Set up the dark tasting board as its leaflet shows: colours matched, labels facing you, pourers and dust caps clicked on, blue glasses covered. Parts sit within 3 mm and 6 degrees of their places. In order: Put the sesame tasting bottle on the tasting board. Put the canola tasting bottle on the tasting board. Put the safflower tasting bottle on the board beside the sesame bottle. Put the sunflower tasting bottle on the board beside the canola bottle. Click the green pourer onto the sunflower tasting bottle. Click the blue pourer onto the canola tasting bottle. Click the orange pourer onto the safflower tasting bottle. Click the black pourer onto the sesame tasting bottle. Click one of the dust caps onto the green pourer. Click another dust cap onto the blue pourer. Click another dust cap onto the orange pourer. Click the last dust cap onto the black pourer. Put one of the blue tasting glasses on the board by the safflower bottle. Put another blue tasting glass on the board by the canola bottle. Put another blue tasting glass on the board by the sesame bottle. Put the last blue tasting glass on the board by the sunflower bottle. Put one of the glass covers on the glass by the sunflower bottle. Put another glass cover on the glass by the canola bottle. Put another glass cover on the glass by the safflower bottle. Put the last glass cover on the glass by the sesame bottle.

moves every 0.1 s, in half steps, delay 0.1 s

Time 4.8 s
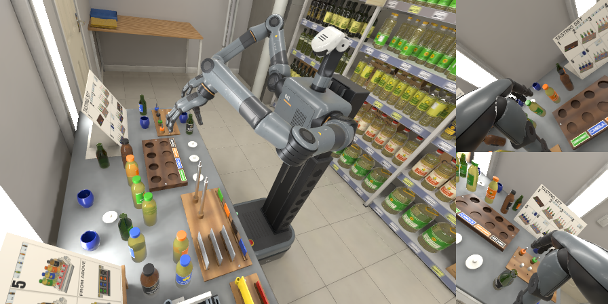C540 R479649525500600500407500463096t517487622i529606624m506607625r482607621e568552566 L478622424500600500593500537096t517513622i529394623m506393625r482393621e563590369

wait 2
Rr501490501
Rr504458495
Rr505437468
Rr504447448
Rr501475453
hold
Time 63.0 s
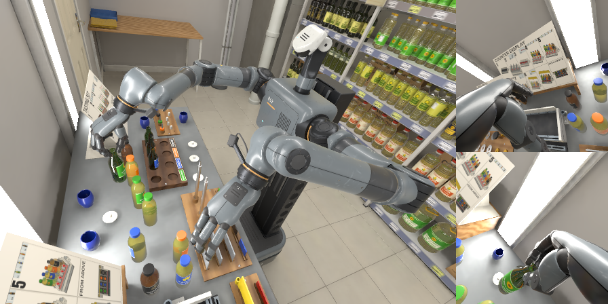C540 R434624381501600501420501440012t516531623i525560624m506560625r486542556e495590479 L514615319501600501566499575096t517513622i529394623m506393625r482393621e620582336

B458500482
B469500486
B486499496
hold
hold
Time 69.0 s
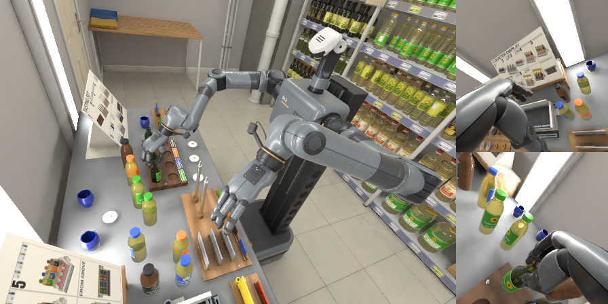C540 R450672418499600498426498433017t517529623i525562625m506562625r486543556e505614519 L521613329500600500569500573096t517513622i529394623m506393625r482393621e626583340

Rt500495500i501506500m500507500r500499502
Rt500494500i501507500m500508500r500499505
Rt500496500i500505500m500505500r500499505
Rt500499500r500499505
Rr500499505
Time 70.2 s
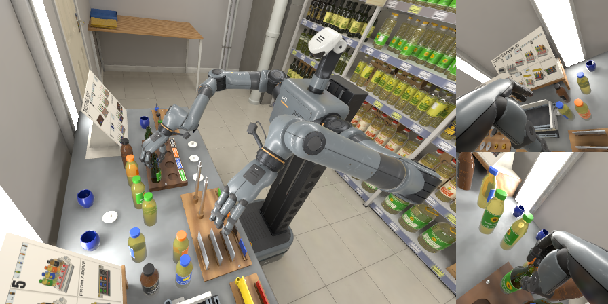C540 R450672418499600498426498433029t517524623i526569625m506570625r487540567e505614519 L521613329500600500569500573096t517513622i529394623m506393625r482393621e626583340

R500460500
R500442506500498500500
R496432521e497462520
R494434540500498500500e500458534
R489438562
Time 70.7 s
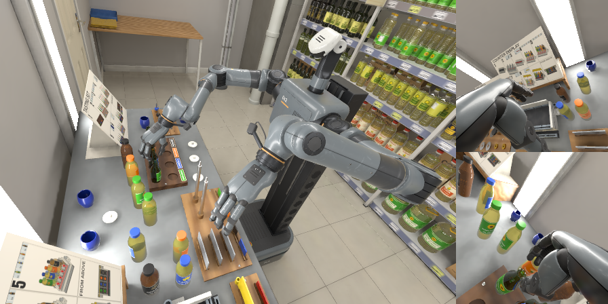C540 R450658421498600498426498432035t517521623i526572625m506573625r487540567e505606524 L521614329500600500569500573096t517513622i529394623m506393625r482393621e626583340

R486442579500496500500
R485448589
R483458593501496499500
R483472599501496499500
R482484603501496499500
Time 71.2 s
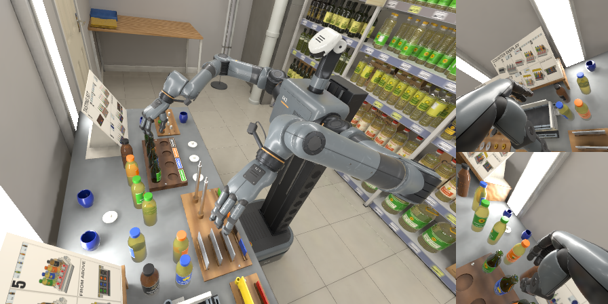C540 R446646441498600498428497430035t517521623i526572625m506573625r487540567e509600538 L521613329500600500569500573096t517513622i529394623m506393625r482393621e626583340

R481492605501496499500e536476561
R481496608501496499500
R481498608501494499500
R482504606
R482514603500496497500
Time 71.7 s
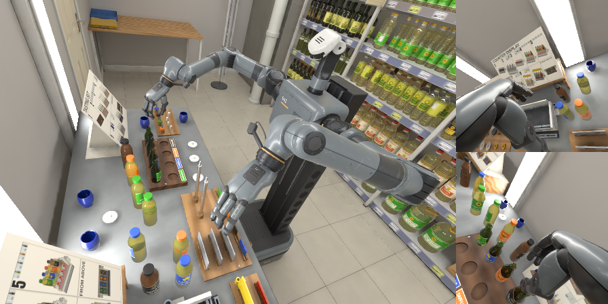C540 R441643469498600499431498427035t517521623i526572625m506573625r487540567e518595555 L521613329500600500569500573096t517513622i529394623m506393625r482393621e626584340

R481522602501496499500
R482532600501496499500
R482540598501496499500e523496523
R482546598501496499500
R483550593500496500500
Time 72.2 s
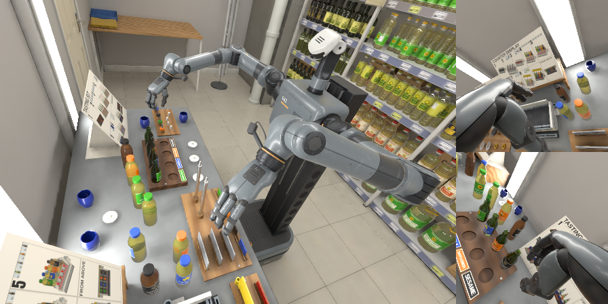C540 R436652499499600500435499424035t517521623i526572625m506573625r487540567e527594565 L521613329500600500569500573096t517513622i529394623m506393625r482393621e626583340

R485562586
R485566578500496500500
R486572576
R486572574503498500500
R489572562503498500500
